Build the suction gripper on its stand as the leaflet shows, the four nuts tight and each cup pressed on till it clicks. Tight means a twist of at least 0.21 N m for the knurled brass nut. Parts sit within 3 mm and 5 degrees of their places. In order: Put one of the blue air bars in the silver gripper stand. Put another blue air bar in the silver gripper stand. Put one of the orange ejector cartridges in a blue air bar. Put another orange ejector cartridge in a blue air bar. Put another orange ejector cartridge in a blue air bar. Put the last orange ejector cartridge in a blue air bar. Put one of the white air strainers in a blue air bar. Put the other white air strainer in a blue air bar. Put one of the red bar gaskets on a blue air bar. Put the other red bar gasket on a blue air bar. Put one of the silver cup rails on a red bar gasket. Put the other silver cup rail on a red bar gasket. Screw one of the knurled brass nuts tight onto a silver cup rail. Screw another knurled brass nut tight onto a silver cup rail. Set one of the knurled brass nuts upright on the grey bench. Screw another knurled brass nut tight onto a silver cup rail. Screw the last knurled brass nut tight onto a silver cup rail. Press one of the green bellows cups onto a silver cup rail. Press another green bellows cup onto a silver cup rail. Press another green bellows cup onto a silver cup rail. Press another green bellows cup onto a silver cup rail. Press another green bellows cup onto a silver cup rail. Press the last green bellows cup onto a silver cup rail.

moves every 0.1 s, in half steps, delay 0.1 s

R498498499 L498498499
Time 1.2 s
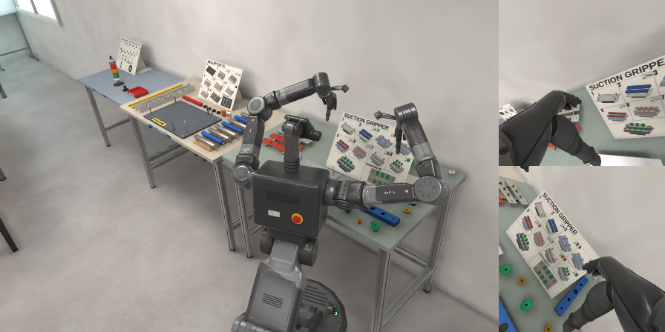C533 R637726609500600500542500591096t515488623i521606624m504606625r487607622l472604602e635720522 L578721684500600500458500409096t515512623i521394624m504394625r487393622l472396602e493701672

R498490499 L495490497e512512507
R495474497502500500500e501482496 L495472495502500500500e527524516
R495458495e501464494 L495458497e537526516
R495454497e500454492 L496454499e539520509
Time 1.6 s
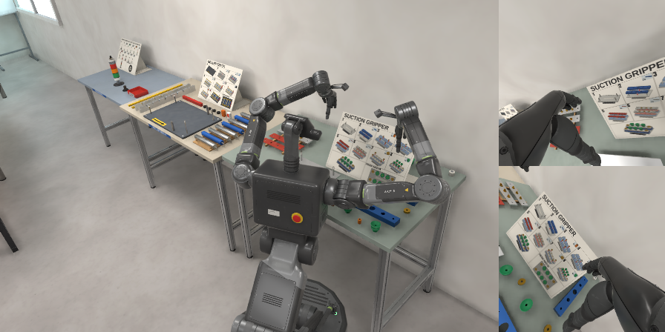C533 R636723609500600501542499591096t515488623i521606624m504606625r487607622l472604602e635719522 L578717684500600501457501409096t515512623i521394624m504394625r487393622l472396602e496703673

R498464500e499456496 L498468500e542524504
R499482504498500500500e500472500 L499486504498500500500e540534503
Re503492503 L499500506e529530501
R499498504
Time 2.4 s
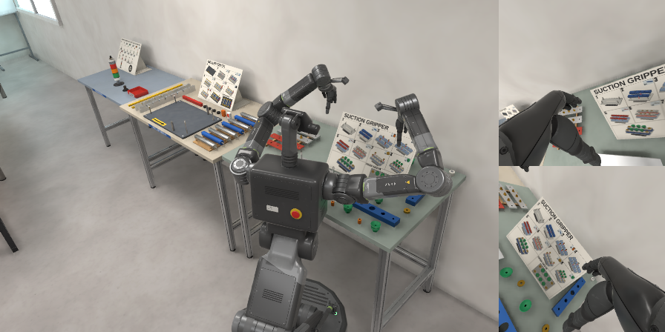C533 R637717609500600500542500591096t515488623i521606624m504606625r487607622l472604602e635710521 L578712684500600500458500409096t515512623i521394624m504394625r487393622l472396602e505710675

R494498501500502502500
R491500504502502508500
R485502508505504513500e500504498
R482502510507506521500e499504496
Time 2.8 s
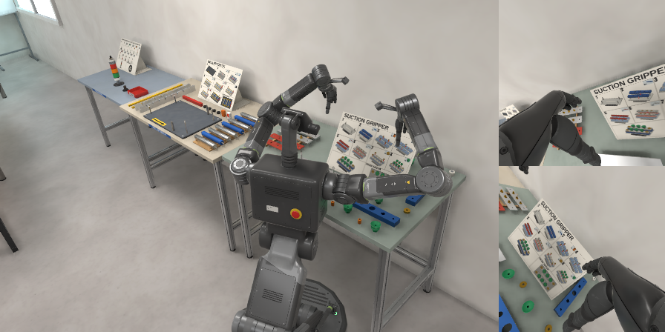C533 R636717610496600501543500590096t515488623i521606624m504606625r487607622l472604602e635710521 L578712684500600500457500409096t515512623i521394624m504394625r487393622l472396602e505710675

R477502514508508527500e499504496
R473500517510512533500e499502496
R467498518509514539500e499502496
R465494519511516545500e499504494
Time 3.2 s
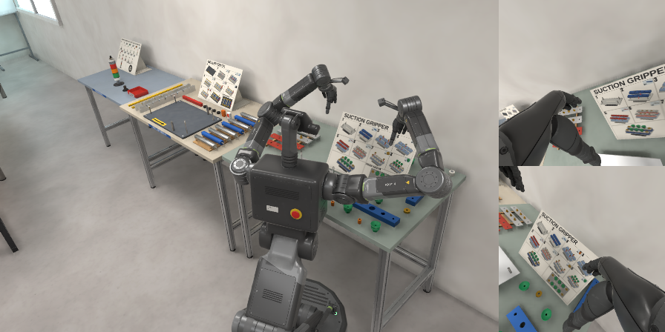C533 R630718613476597509549504587096t515488623i521606624m504606625r487607622l472604602e634710520 L578712684500600500457500410096t515512623i521394624m504394625r487393622l472396602e505710675

R464492523510520551500e499506494
R463486525510524559500e499506494
R463478527510526568500e498506492
R468470528509530574500e498506490
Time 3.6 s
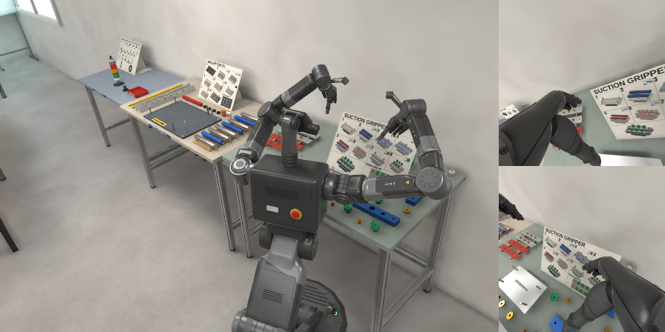C533 R622716618443580521557520580096t515488623i521606624m504606625r487607622l472604602e634710519 L578712684500600500457500409096t515512623i521394624m504394625r487393622l472396602e505710675

R476464528508532578500e496506491
R484456528506536587500e495508489
R495450530504538594500e497508488
R509442529502540602500e497508488
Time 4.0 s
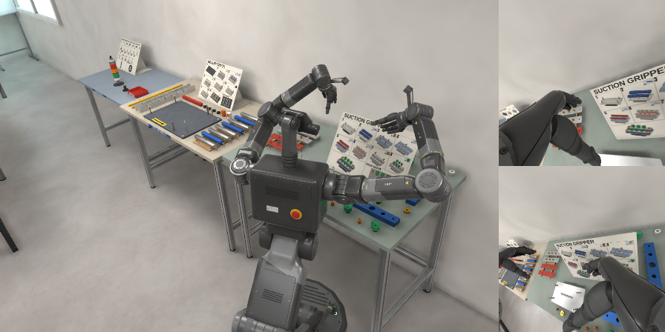C533 R617706625416534542554550568096t515488623i521606624m504606625r487607622l472604602e633711518 L578712684500600500457500409096t515512623i521394624m504394625r487393622l472396602e505710675

R525438527501540609500e495510489
R541436525501538615500e495512489
R553436522501536617500e497512488
R562438518504532618500e499514488
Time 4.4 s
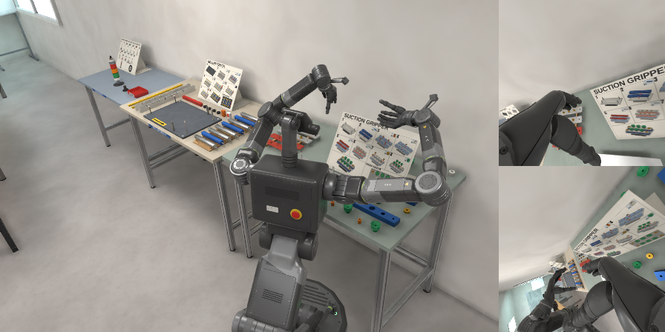C533 R624691632430469564518580557096t515488623i521606624m504606625r487607622l472604602e632712515 L578712684500600500457500409096t515512623i521394624m504394625r487393622l472396602e505710675

R567446513507528616500e500516490
R568456508510526613500e499520488
R561468506511522606500e502522491
R553484506510520602500e507528494
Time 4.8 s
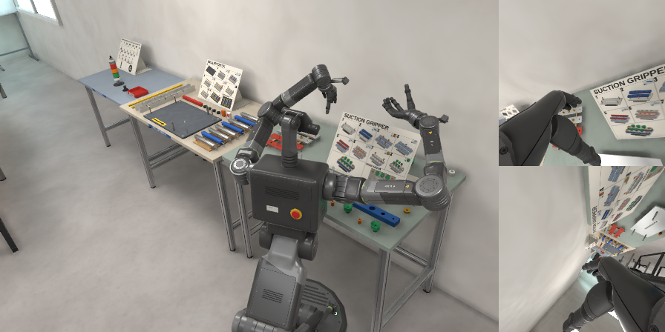C533 R641679635488430570465569563096t515488623i521606624m504606625r487607622l472604602e632715513 L578712684500600500457500409096t515512623i521394624m504394625r487393622l472396602e505710675

R539502509506520595500e510530498
R521524511501518588500e513532501
R501546512490516580500e513534503
R484568512481512575500e514534505
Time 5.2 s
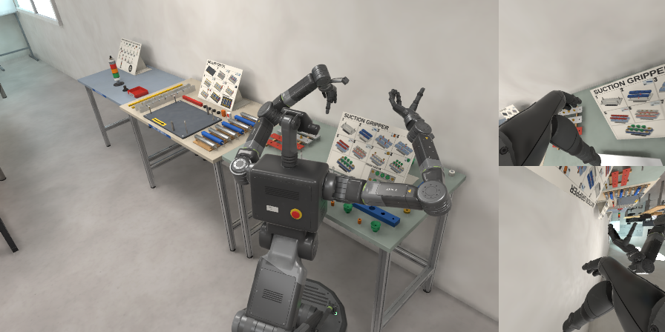C533 R650682636543439566438533571096t515488623i521606624m504606625r487607622l472604602e633721513 L578712684500600500457500409096t515512623i521394624m504394625r487393622l472396602e505710675

R472584511472510571500e514532509
R465594506464506566500e515530511
R463600499460504565500e516534515
R473588490462506565500e519538520
